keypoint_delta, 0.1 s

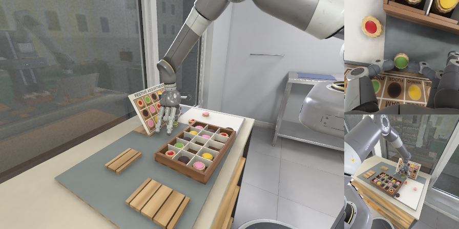R 3 386 765, 8 100 -3, -41 0 -91, 32, tips 0 -29 158, 30 118 163, 0 26 160, -30 115 165. Base. Camera 414, 0 41 91, 100 1 0

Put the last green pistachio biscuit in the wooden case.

R500500500494500487506500514t500504499i500492506m500494498r500496503 B500500500
